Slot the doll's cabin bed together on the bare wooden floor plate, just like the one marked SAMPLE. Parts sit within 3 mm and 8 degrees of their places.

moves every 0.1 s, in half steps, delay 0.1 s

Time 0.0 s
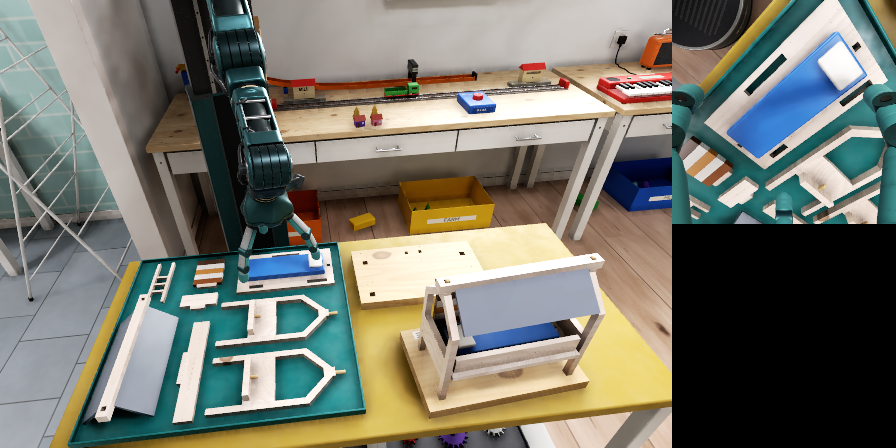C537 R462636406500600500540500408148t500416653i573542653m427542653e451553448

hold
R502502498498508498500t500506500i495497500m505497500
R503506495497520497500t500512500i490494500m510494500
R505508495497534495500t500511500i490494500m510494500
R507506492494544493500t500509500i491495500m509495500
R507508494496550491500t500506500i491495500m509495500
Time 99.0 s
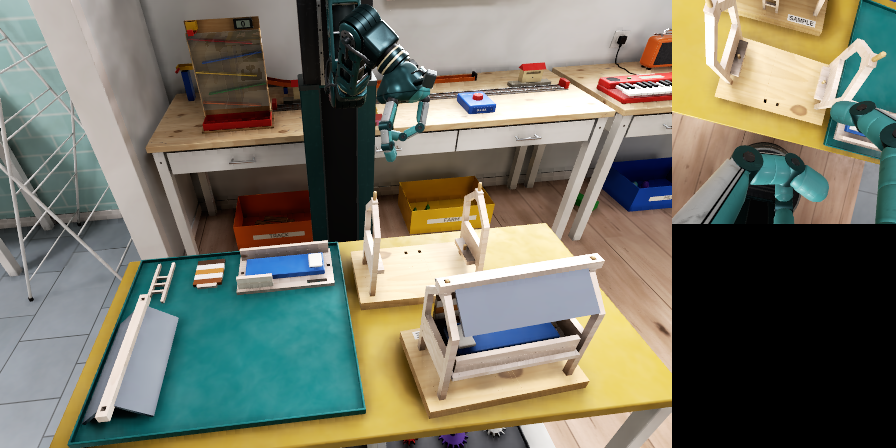C537 R528595429506590456401511510073t500526611i548527652m453527652e501590504

Rt500500498
hold
B500500495
Rt500500501 B500500485
B500500474
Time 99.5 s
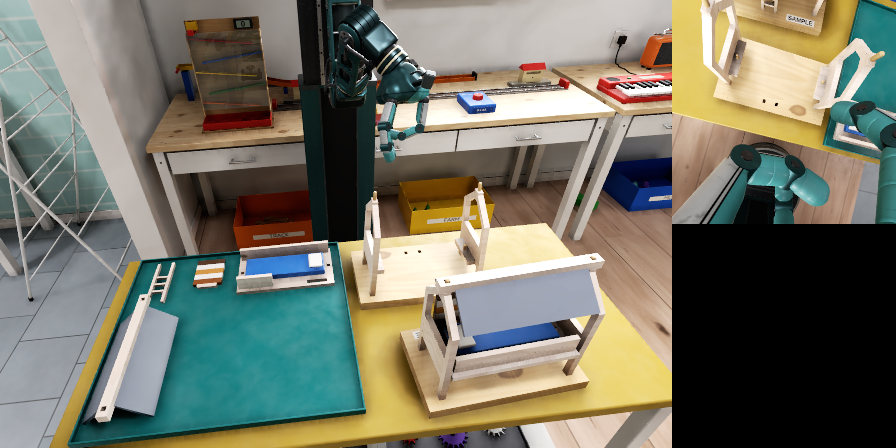C537 R527595429505590456401511511073t500526609i548527652m453527652e501590504

Rt500500502 B500500463
Rt500500502 B500500454
R498498500t500500502 B500500446
R498498500 B500500440
R498500500t500500498 B500500434
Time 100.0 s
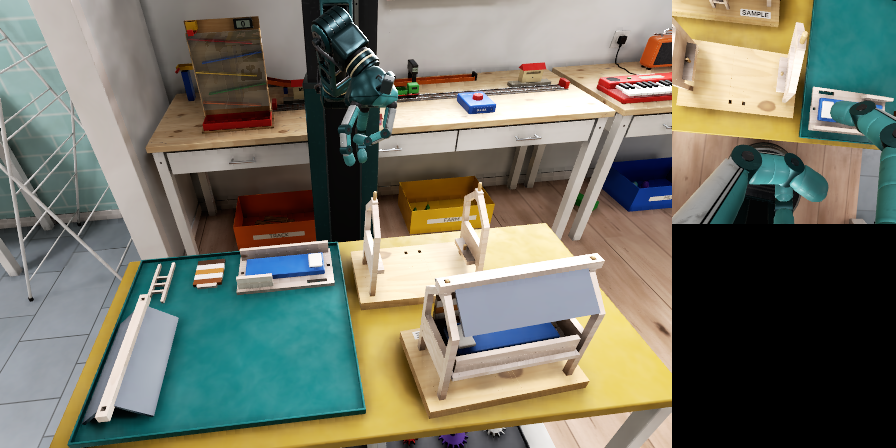C537 R508595425498590456405511528073t500526612i548527652m453527652e496590503

Rt500500497 B500500429
B500500424
R498500500 B500500422
B500500422
Rt500500501 B500500422
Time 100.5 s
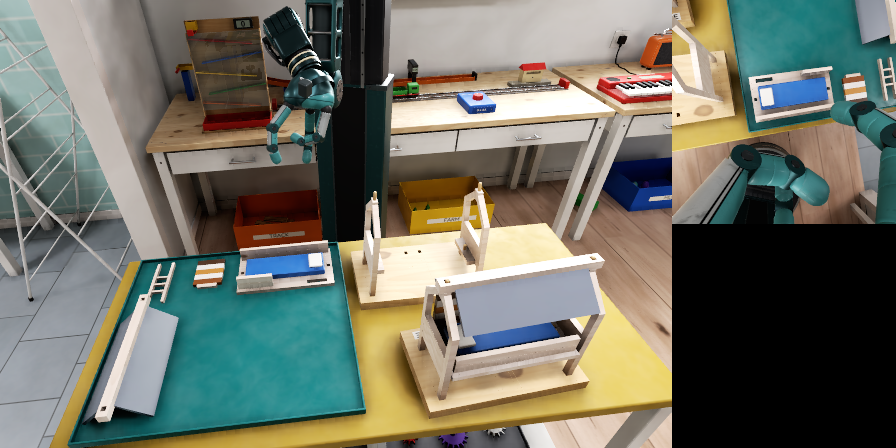C537 R476595427486590458416511553073t500526609i548527652m453527652e486590505

B500500424
Rt500500502 B500500428
Rt500500502 B500500433
Rt500500502 B500500439
B500500447
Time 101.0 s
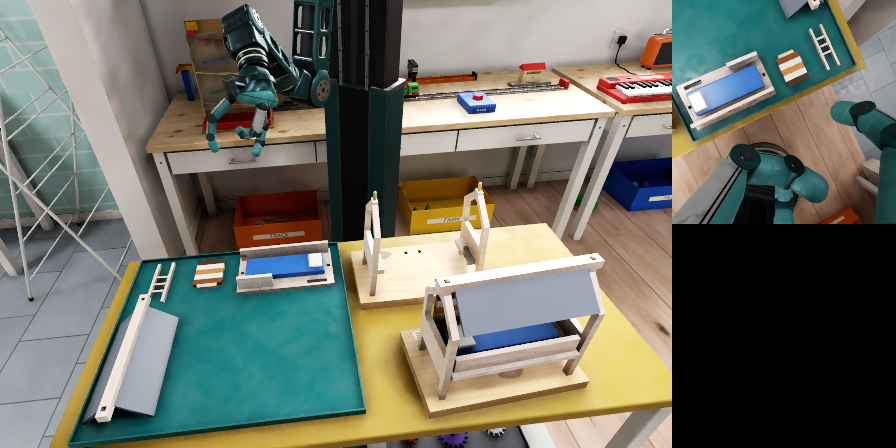C537 R446595437475590464434511574073t500526612i548527652m453527652e477590510

R502500500t500500498 B500500455
Rt500500497 B500500464
B500500474
R502500498 B500500485
hold
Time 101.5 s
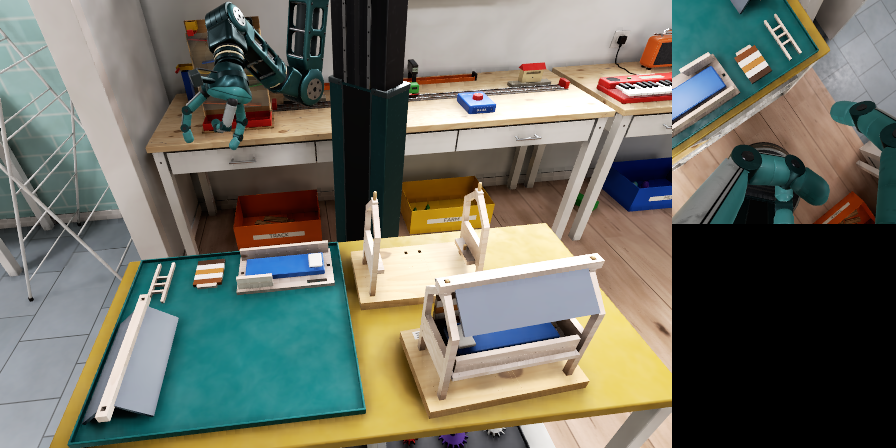C537 R432595445470590468445511583073t500526609i548527652m453527652e473590513

Rt500500501
hold
Rt500500502
Rt500500502
Rt500500502
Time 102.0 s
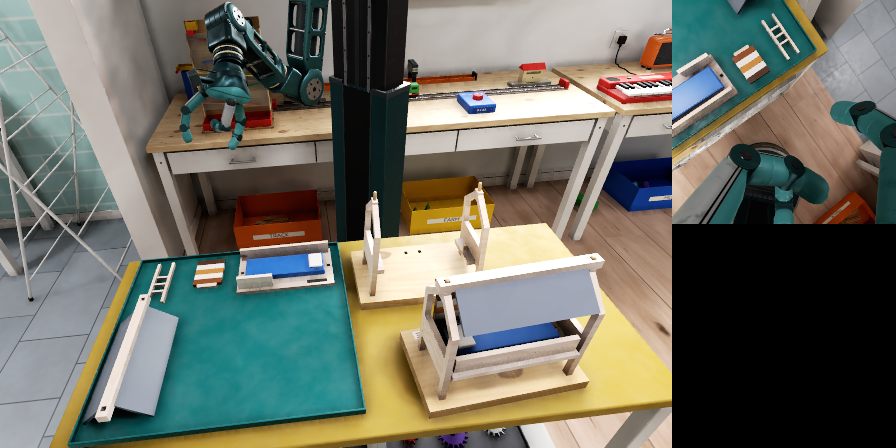C537 R432595445470590468445511583073t500526611i548527652m453527652e473590513

hold
Rt500500498
Rt500500497
hold
R499504496500500498500t500485519i481489500m518490500
R496516482496504493500t500448541i486492500m513492500
R493530467495510485500t500441538i492495500m507496500
R490542453493512477500t500453521
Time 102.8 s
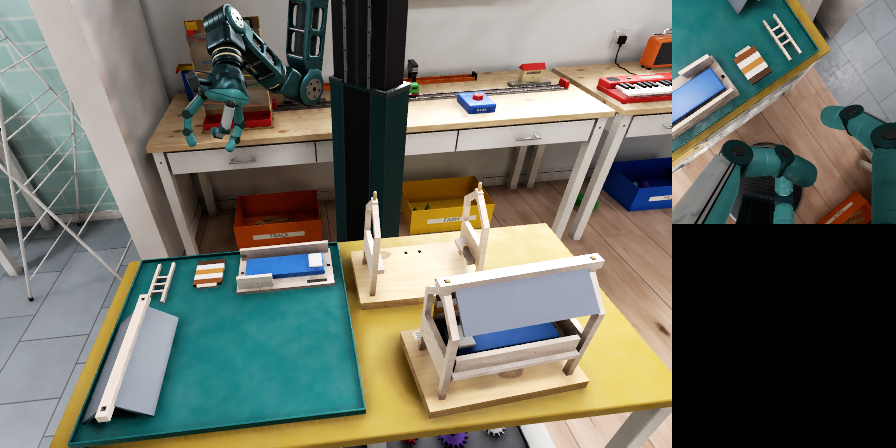C537 R431596444471590467447513584045t500510631i536521653m464521653e473590513

R486550446488514474500t500474506m498501500
R484560438485518470500t500488501
R484568430482520467500t500494500
R484568428480520467500
R483566432481518469500t500499500
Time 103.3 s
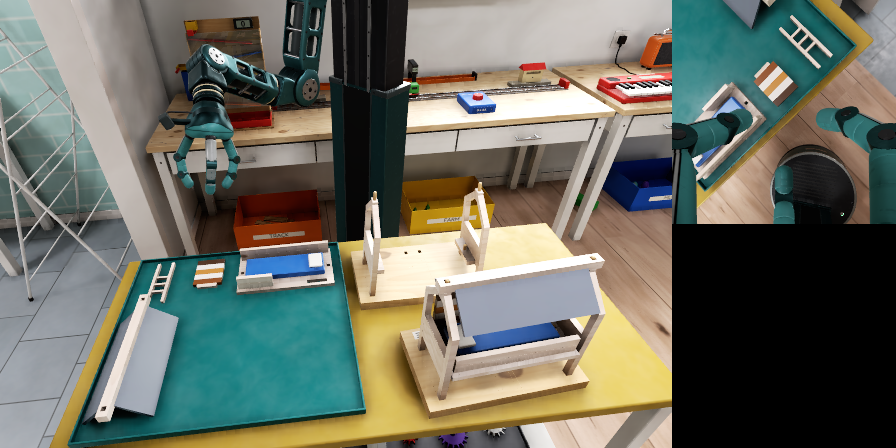C537 R428611427490591460466535588066t500459652i536521653m464521653e470589510

R485560440482516473500
R489554449485516477500
R492546463488512484500
R495542477492506490500
R497540488
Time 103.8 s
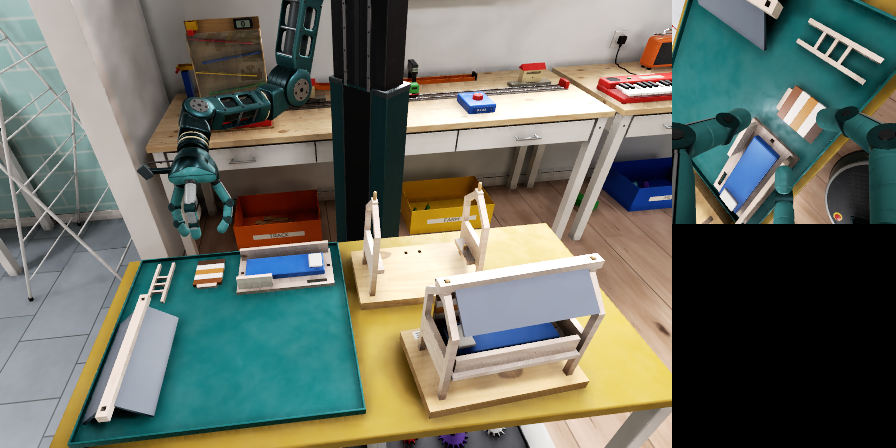C537 R425627412505585448489552585067t500458652i536521653m464521653e465587505

R499534496498502500500
R500520500
hold
hold
R500502500
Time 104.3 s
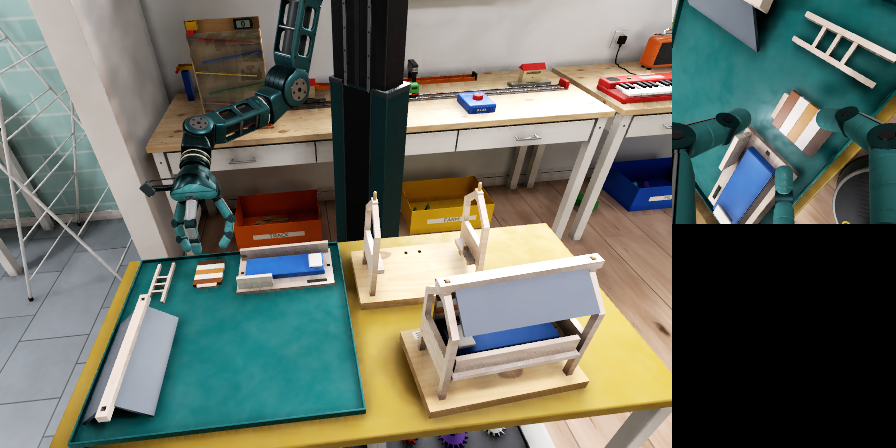C537 R424634410505584446492554584067t500458652i536521653m464521653e464587504

R500516500
R500532500
R502536500
R502532500
R500528500
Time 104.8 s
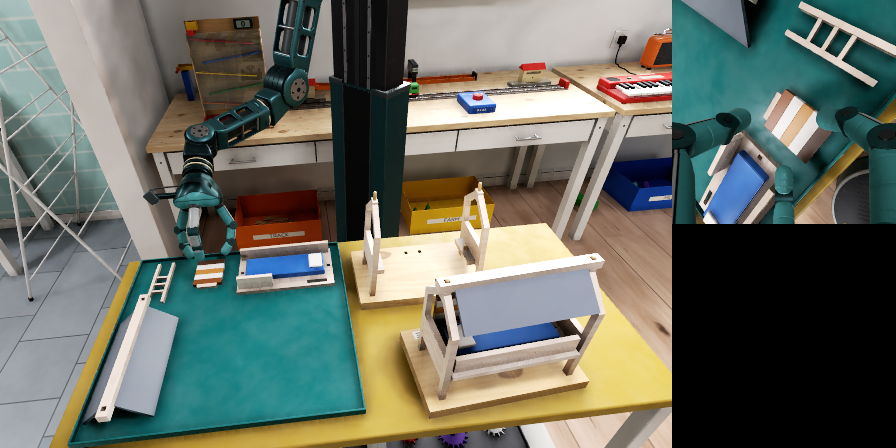C537 R425640410505584446492554584067t500458652i536521653m464521653e464586503

R498522502
R500512502
R500504500
hold
hold
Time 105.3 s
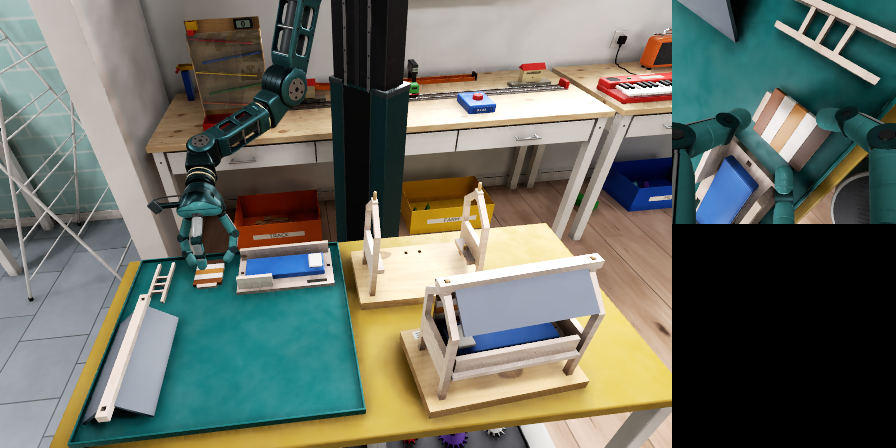C537 R424645410505584446492554584067t500458652i536521653m464521653e463586502

Rt500508500i494497500m505497500
Rt500506501i495497500
Rt500506501i495497500
Rt500507500i495497500m505497500
Rt500508500i495497500
Rt500508500i495497500m504498501
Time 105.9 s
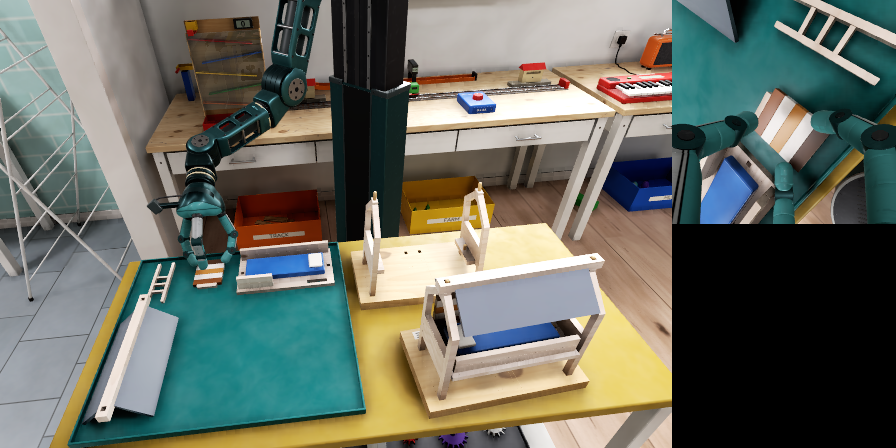C537 R424645410505584446492554584055t500466653i531518653m468519653e463586502

Rt500507500i494497500
Rm505497500
Rm506497499
hold
hold
Ri492495498m508495498
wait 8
R500500500
R500498500
hold
hold
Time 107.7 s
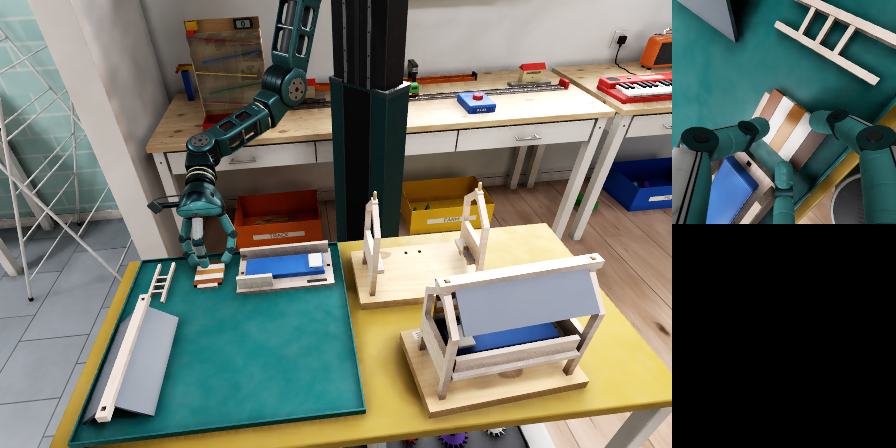C537 R424645410505584446492554584048t500476653i530517654m467519654e463586503

hold
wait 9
R500502500
R500504500
hold
R500502500500498500500
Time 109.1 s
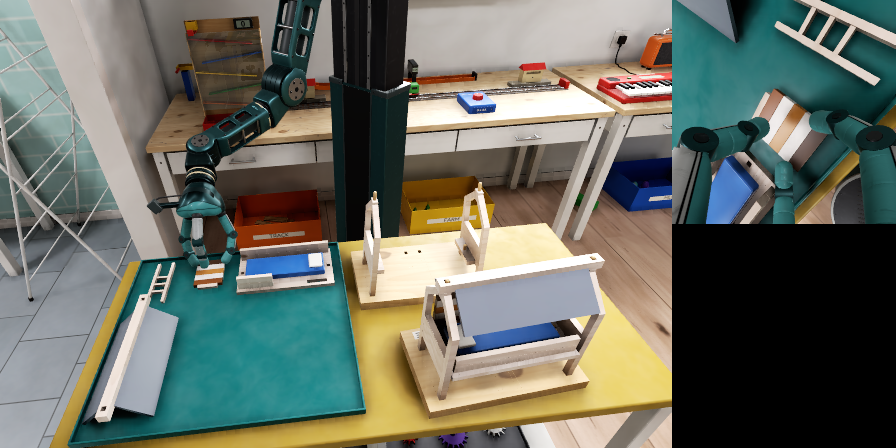C537 R424645410505584446492554583048t500476653i530517654m467519654e463586502

hold
hold
Rt500505501
Rt500510498
Rt500515493
Rt500515493
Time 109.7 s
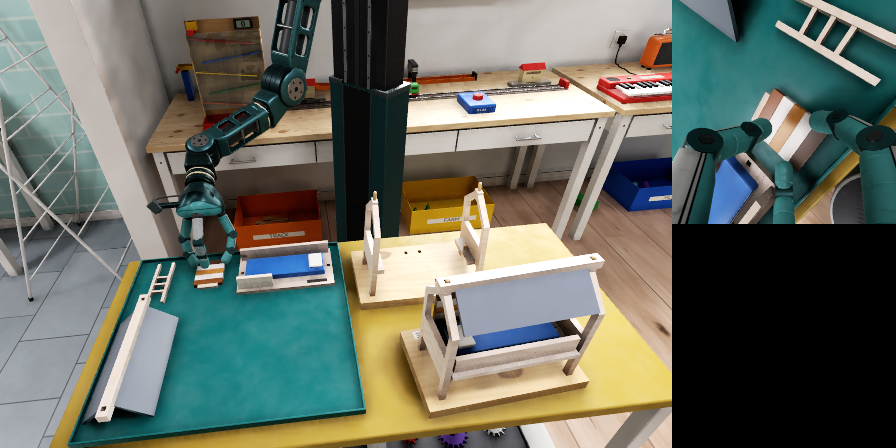C537 R424645410506584446491554583045t500480653i530517654m467519654e462586502

Rt500514492
Rt500513491
Rt500513490
Rt500511491
Rt500509493
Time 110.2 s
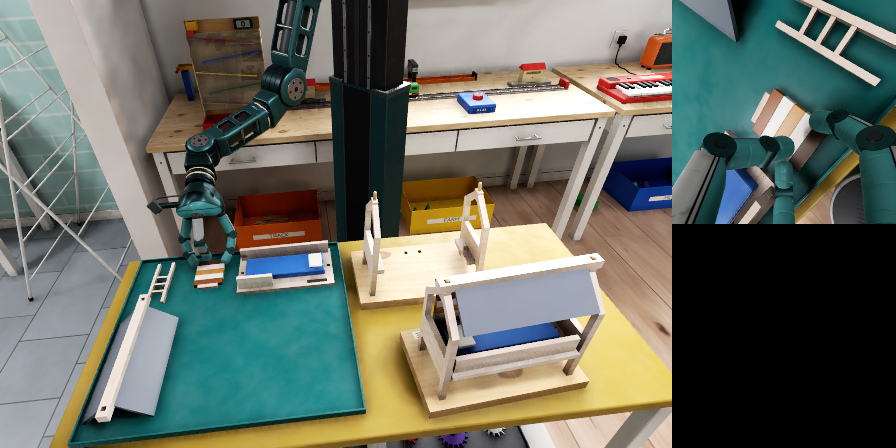C537 R424645410506584446491554583034t500503640i530517654m467519654e462586502

hold
hold
hold
R500478500
R502450500500500502500
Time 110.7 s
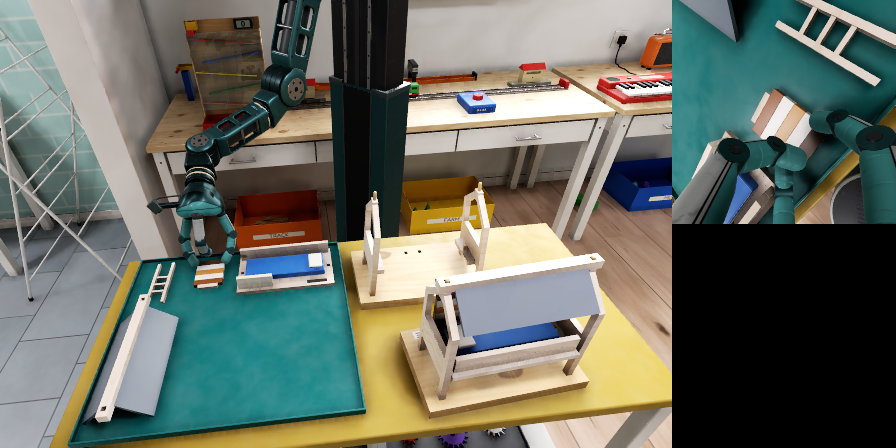C537 R424645410506584446491554583040t500512633i530517654m467519654e462586502

R506434499500492510500
R512432497503482522500
R517446494506472536500
R523462491508464545500
R526470488507460550500
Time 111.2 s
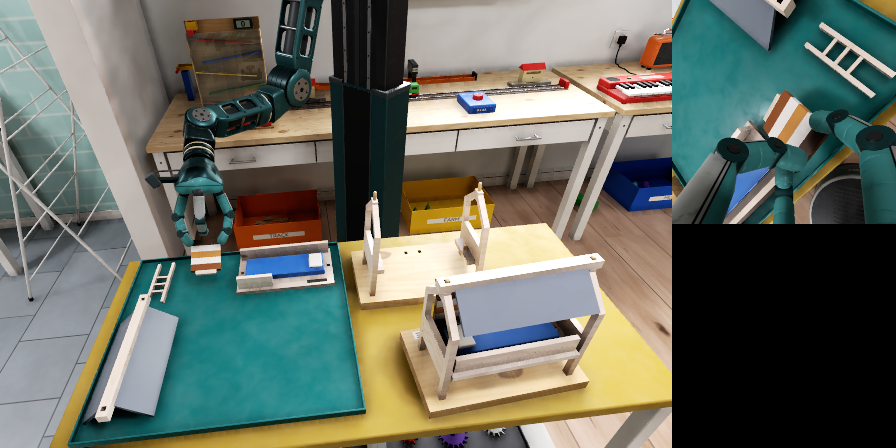C537 R427629410498586448472549582040t500512633i530517655m467519654e466587504

R526474488506458548500
R526476490506458548500
R526474488505456548500
R528476488504456546500
R530478487504456544500
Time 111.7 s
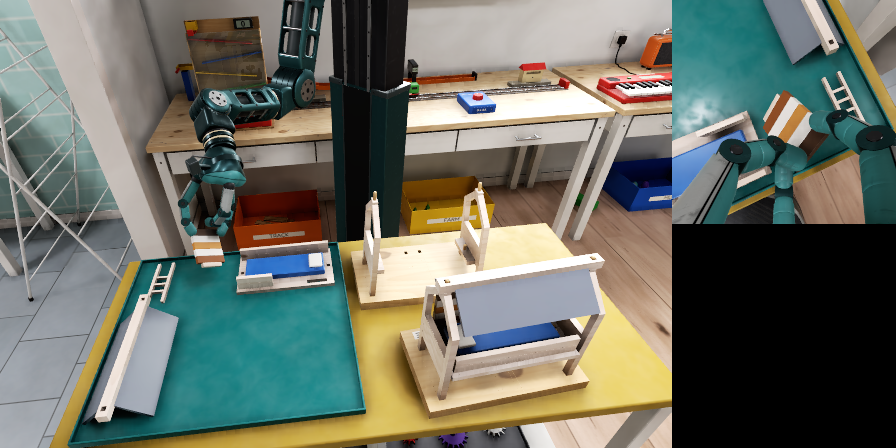C537 R433622407478583449425519563040t500512633i530517655m467519654e468587502

R532480489504454544500
R534482488501452543500
R536484488501452543500
R539486489503452542500
R543488489503452540500
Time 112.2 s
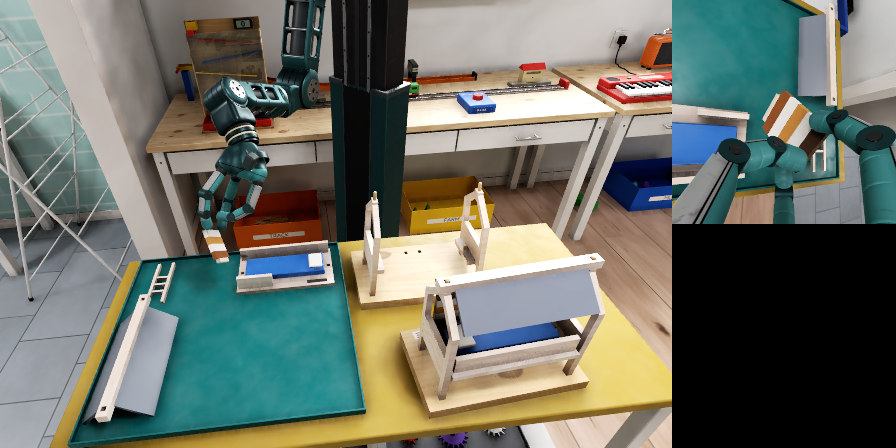C537 R442616403469573439405480524040t500512633i530517655m467519654e471587500

R545492490502450538500
R546496494502448538500
R548500495502448538500
R551504499504448538500
R551508501504448538500
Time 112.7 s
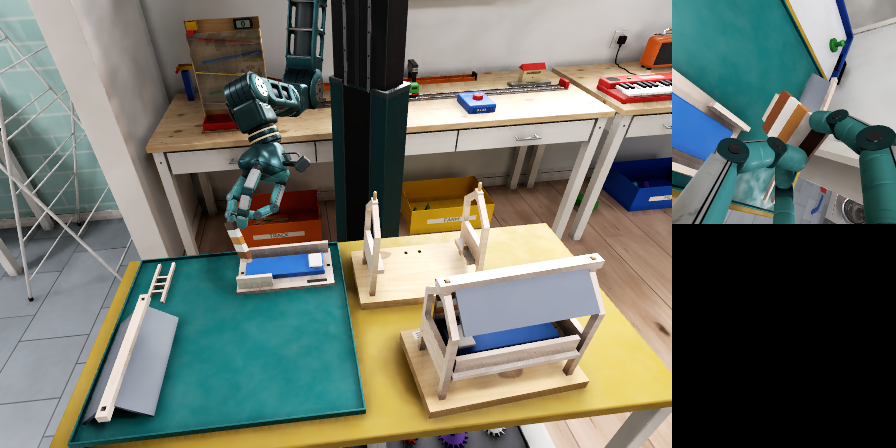C537 R455614400475564427419445479040t500512633i530517655m467519654e475587499

R552512505506448536500
R555518508505446534500
R556522510507446533500
R554524513507446533500
R551526515507448529500
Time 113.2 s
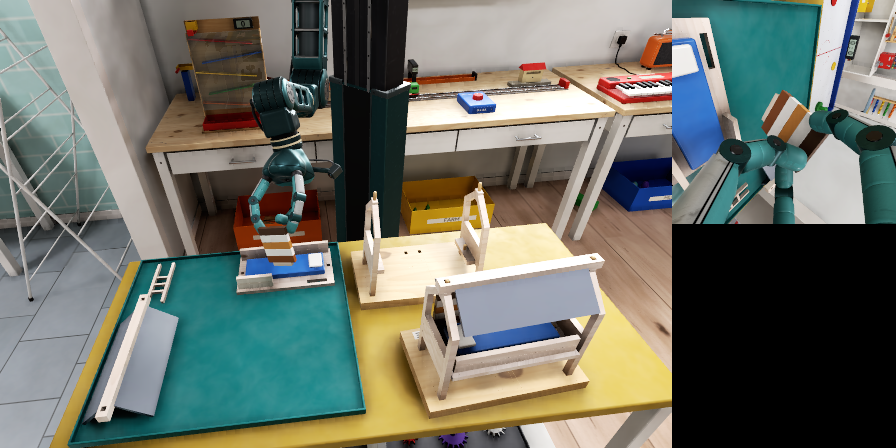C537 R470618402493562422462426444040t500512633i530517655m467519654e479587499

R545532519508454527500
R534538517509466521500
R523544513505476513500
R512544508504486507500
R505540503
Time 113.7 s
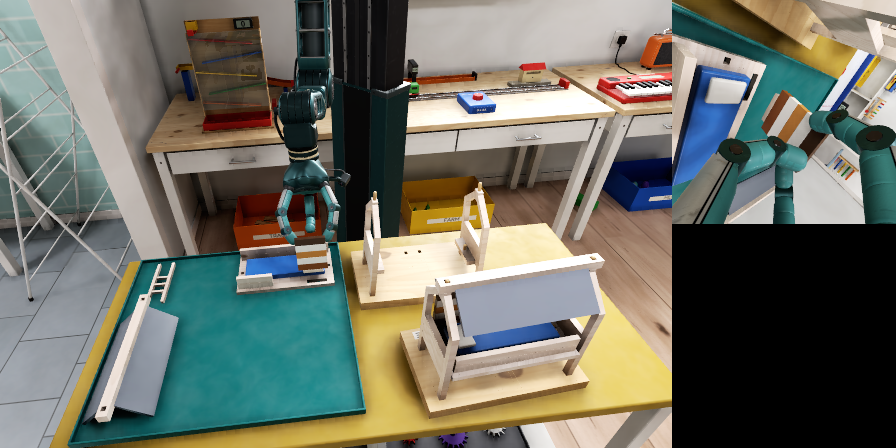C537 R481628406508568427503426432040t500512633i530517655m467519654e482588501

R500524500
R500508500
hold
hold
hold
R499504506
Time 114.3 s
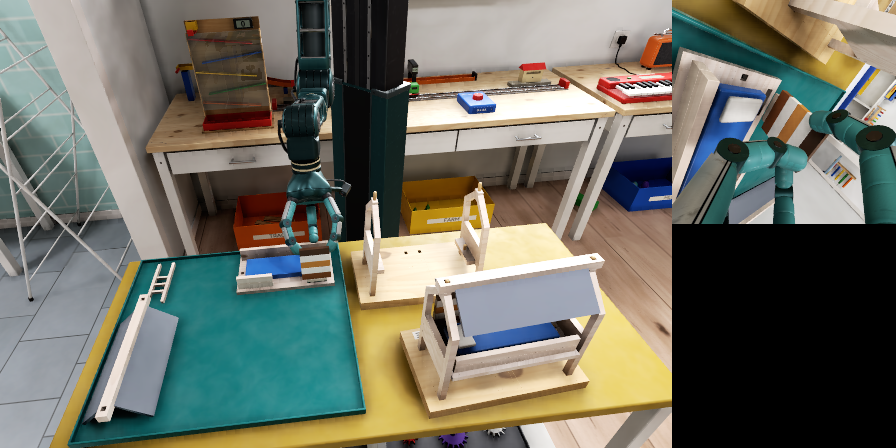C537 R482634406509568428505427432040t500512633i530517655m467519654e482588502

R498508511
R498506509
hold
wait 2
R500502500
R500506500
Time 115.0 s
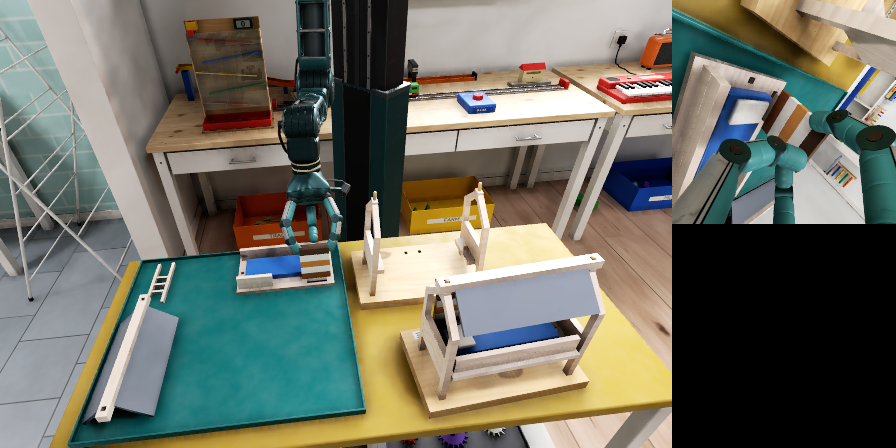C537 R482635408509568427505427432040t500512633i530517655m467519654e482589503

R500510500498500500500
R502510498
R501508496
R502506491
R500504492
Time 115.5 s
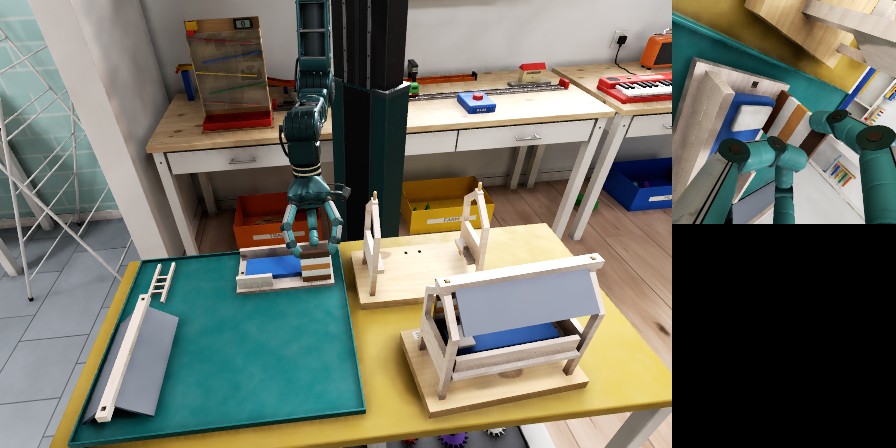C537 R482637407509568427505426432040t500512633i530517655m467519654e482589503

hold
hold
R500502502
hold
hold
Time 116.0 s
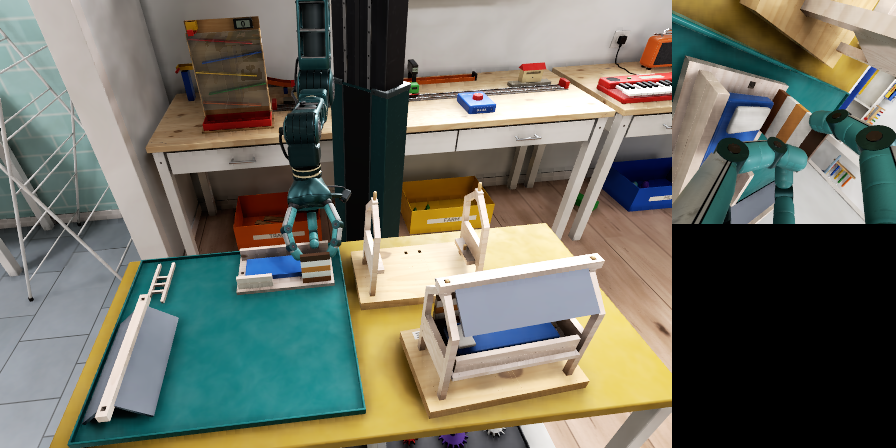C537 R482637406509568427505426433040t500512633i530517655m467519654e482588502

hold
R500504500
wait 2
Rt500509492i506504500m494504500
R500502500
Rt500509492i507504500m493504500
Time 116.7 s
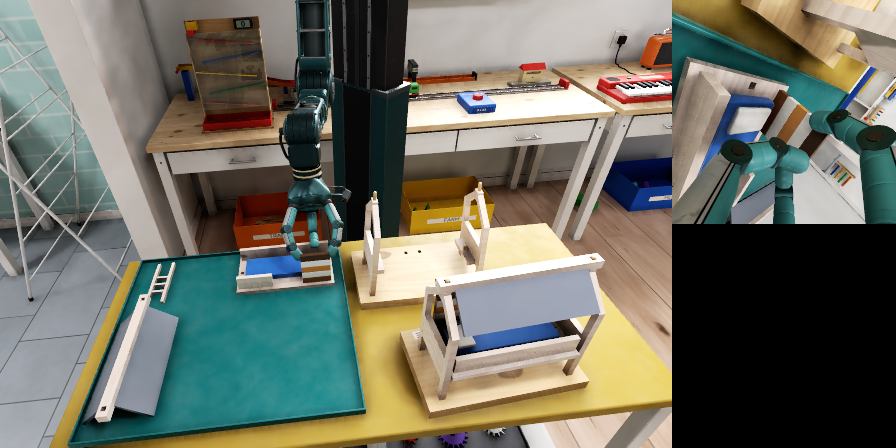C537 R482638406509568427505426433045t500517629i532518654m466519654e482588502

Rt500505494i505503499m496503499
Rm499501499
hold
Rt500501498i501501499m500500499
Rt500501497m500500499
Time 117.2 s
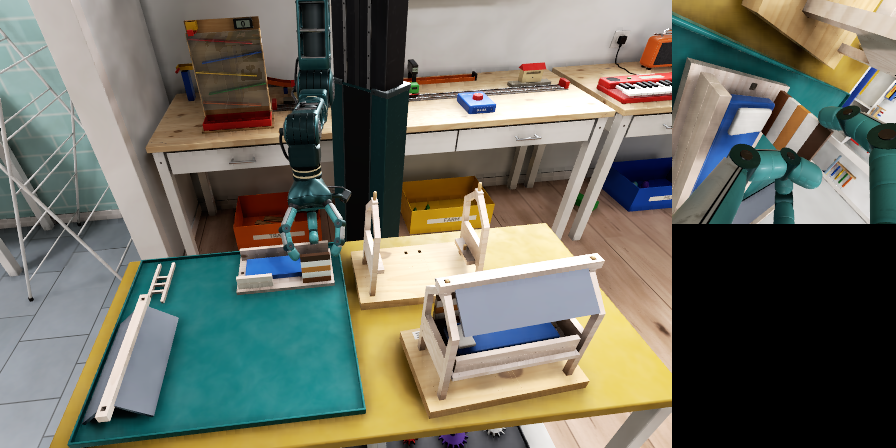C537 R482638406509568427505426432058t500524621i538522654m461522653e482588502

hold
Rt500501497
Rt500501497
Rt500501497
Rt500501497
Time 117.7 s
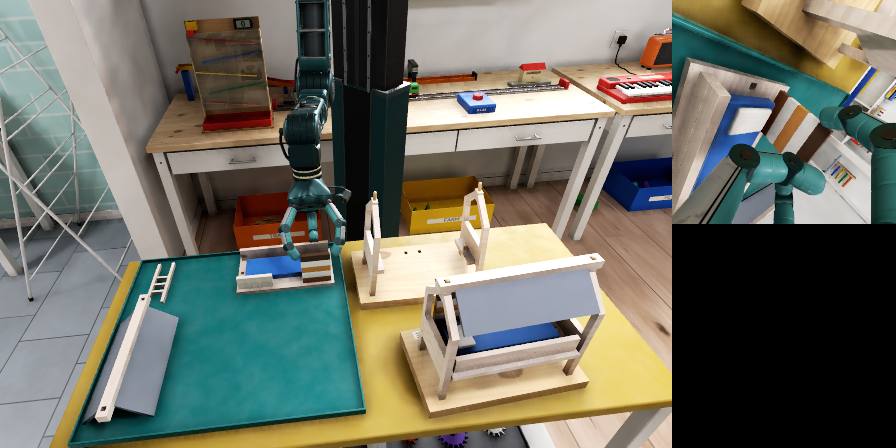C537 R482638406509568427505426432060t500525616i539522653m461522653e482588502

hold
hold
R500498500t500500501
Rt500500502
hold
hold
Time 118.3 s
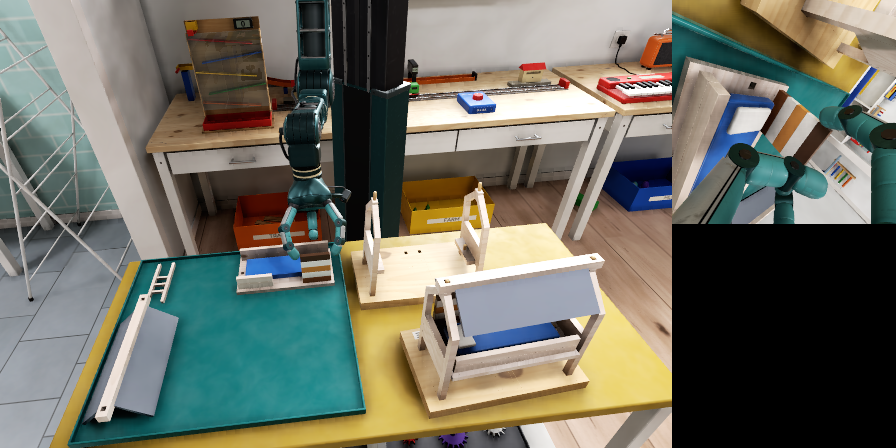C537 R482638406509568427505426432060t500526615i539522653m461522653e482588502

R500476500t500470528i490494500m510494500
R500450500502498502500t500443536i495497500m505497500
R495434495504488509500t500437530i501501500m499501500
R490430490508476517500t500454512i510506500m490506500
R484440483512466526500t500471502i514508500m486508500
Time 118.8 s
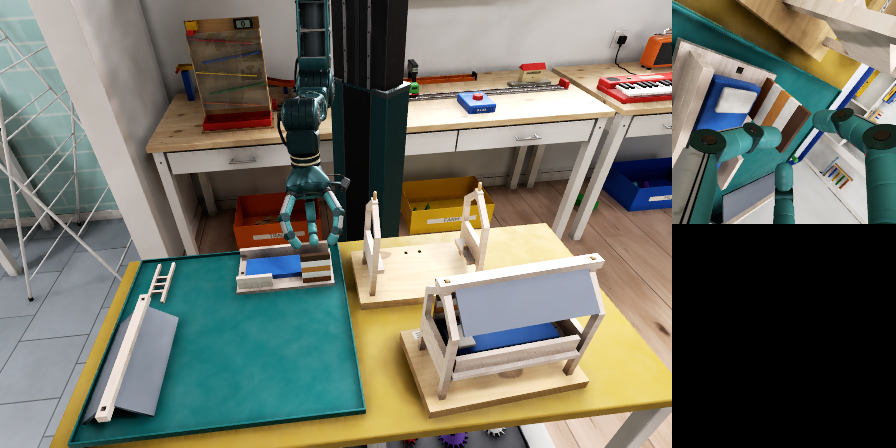C537 R482628406509569428510428432050t500477650i534519653m466520653e482588500

R481456478514456534500t500477500i516509499m484509499
R478474482518452535500t500478500i516509500m484509500
R475488489524454534500
R475496497526454533500i506504500
R474504504529454530500
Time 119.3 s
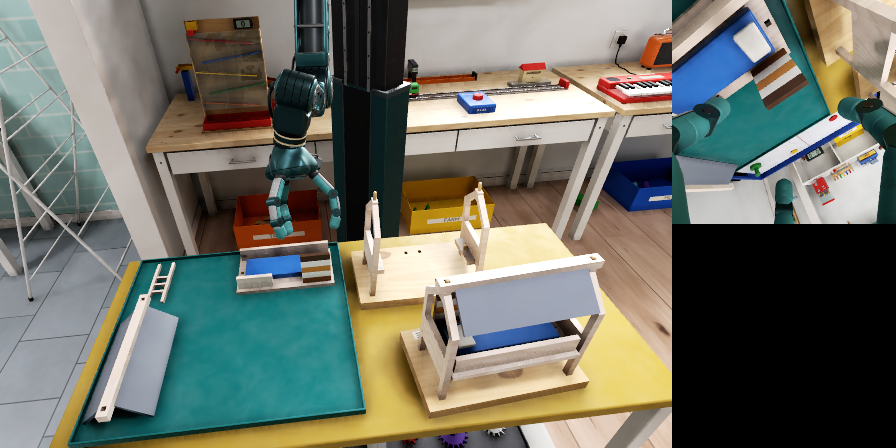C537 R476618402513583446556448435111t500436653i555532653m445532653e481582485

R472514512535458527500
R474524520539462526500
R477532528540468522500
R481536533539474518500
R485538534532482513500
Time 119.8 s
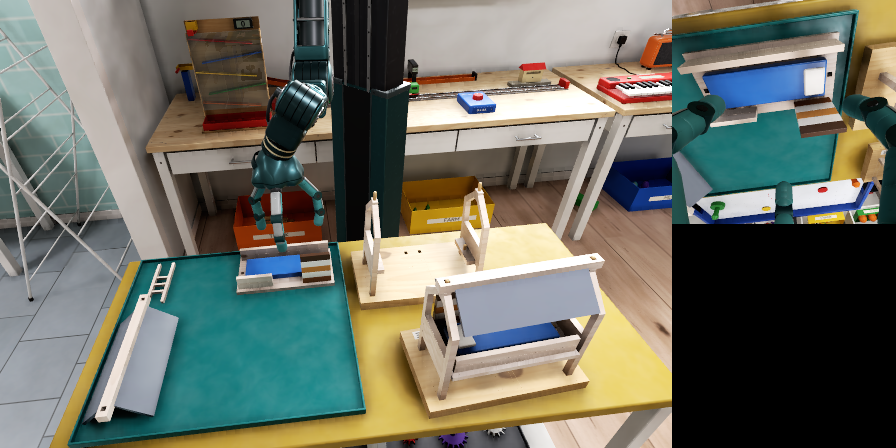C537 R469624408506598481587486452115t500434653i557533653m443533653e482576475

R490540529524490507500
R493542516513496503500
R497538505
R500524500
hold
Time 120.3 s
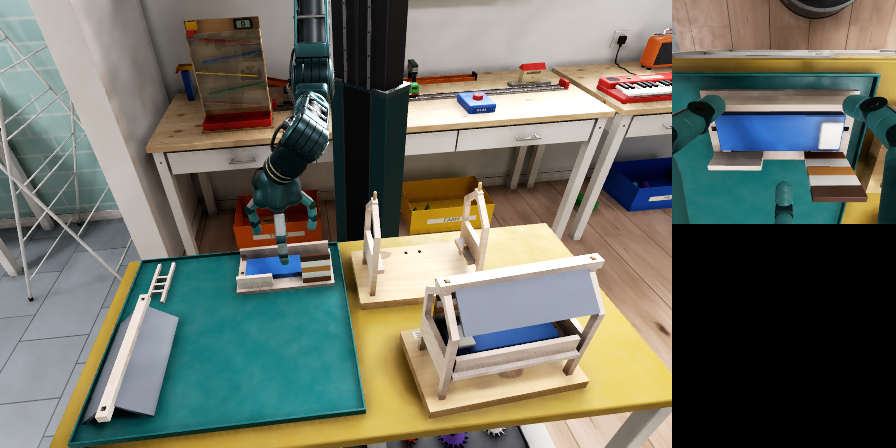C537 R466635414500600500591500459115t500434653i557533653m443533653e483574473

hold
R500498500500500500500
R500502500
R500518500
R500536500
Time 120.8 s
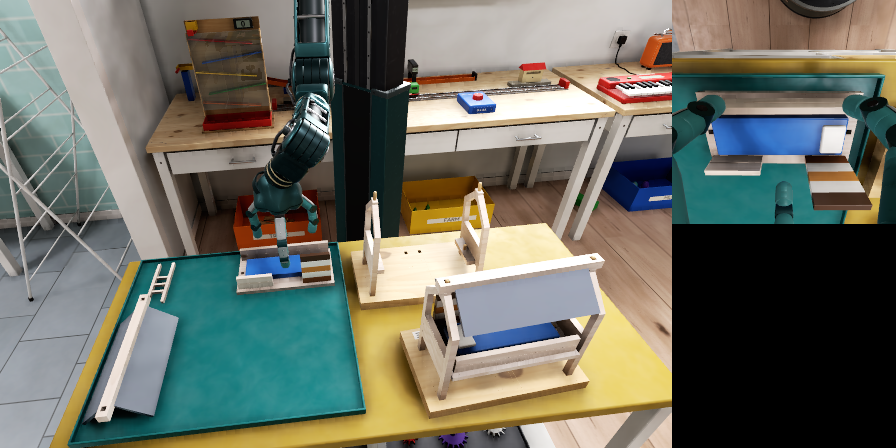C537 R466636414500600500591500459115t500434653i557533653m443533653e483574473

R500540500
R500534500
R500528500
R500522500
R500512500
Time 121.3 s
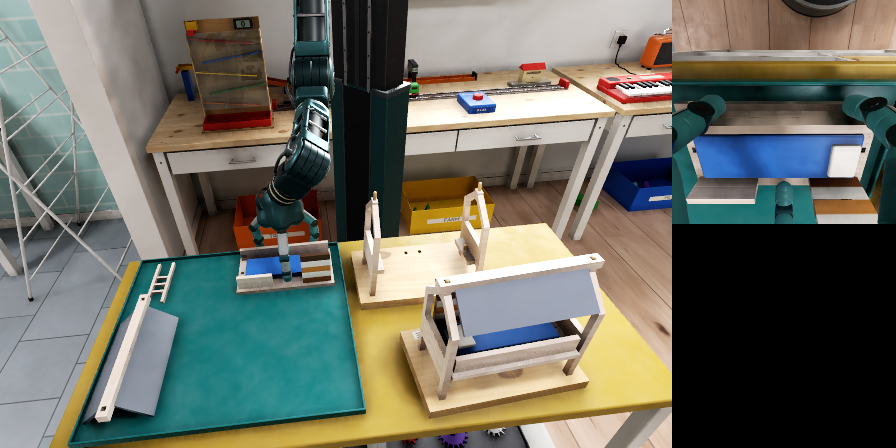C537 R466646414500600500591500459115t500434653i557533653m443533653e483573471

hold
R500500500
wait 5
Rt500510500i491495500m515491501
hold
Rm514492500
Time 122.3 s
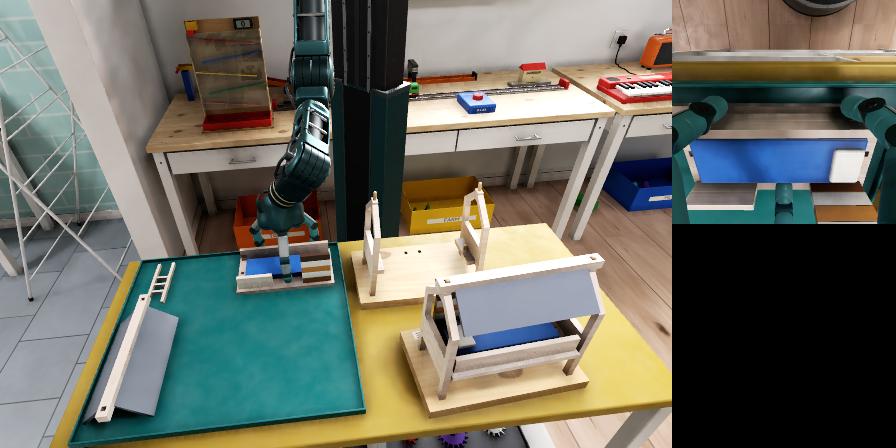C537 R466647414500600500591500459104t500439653i553531653m449530654e483572471

Rt500507499i495497499m514492498
Rt500509499i494496499m516491499
Ri492495499
Rt500507499i490494499m516491499
Rt500505500i490494499
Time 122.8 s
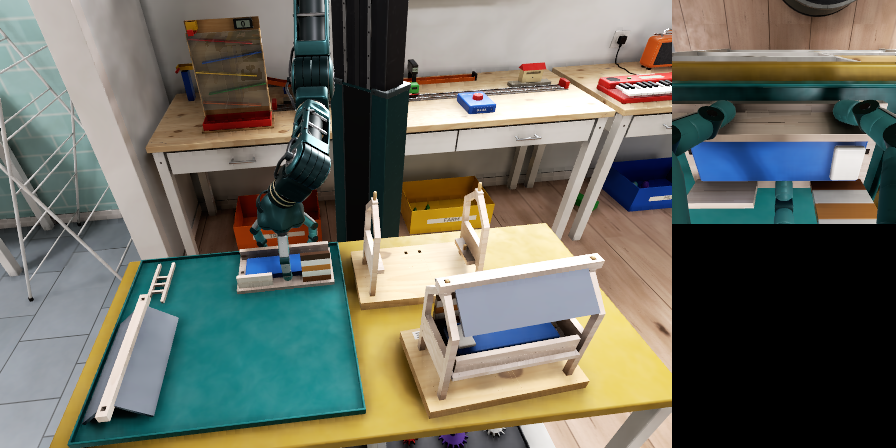C537 R466647414500600500591500459096t500444652i549528652m451528654e483573471

Ri489494500
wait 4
R500502498
hold
hold
R500478498
R501454496498502500500
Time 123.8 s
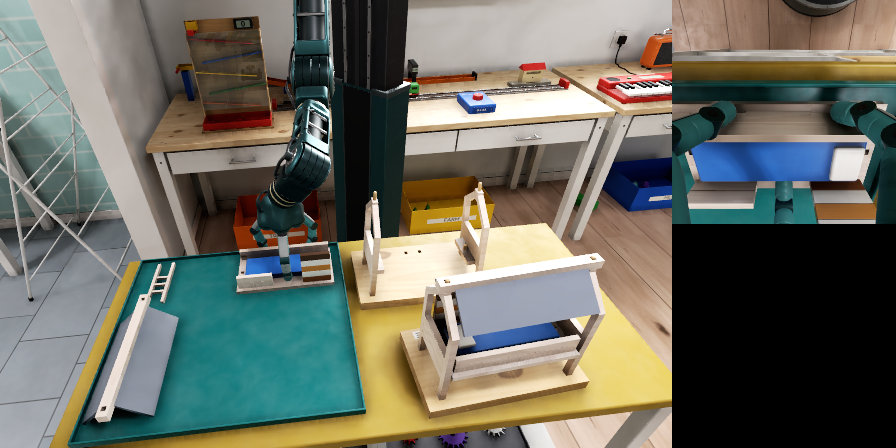C537 R466647414500600500591500459095t500444652i547527652m451528654e483572471

R506442482492510500500
R513444468485518497500
R520450452476528493500
R524462443472534492500
R523464438474536492500
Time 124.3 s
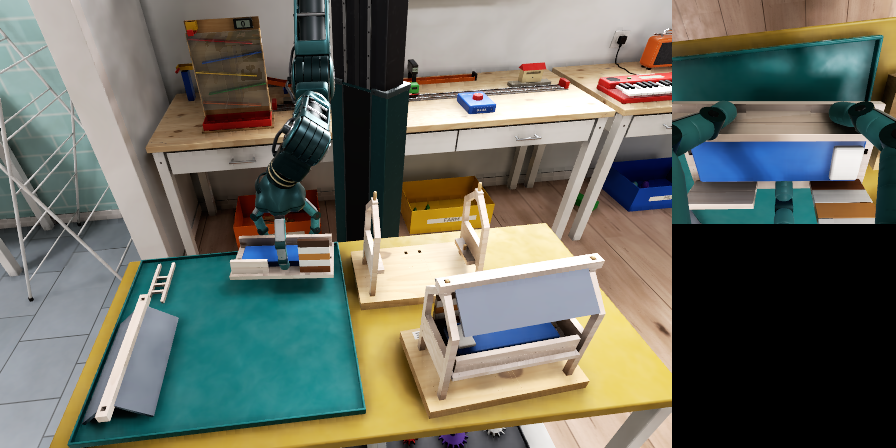C537 R469633407502599489585493448094t500445652i546527652m451528654e483572470

R522464442475538489500
R520462444473540490500
R519462449475540489500
R518460453477540489500
R516460453477540489500
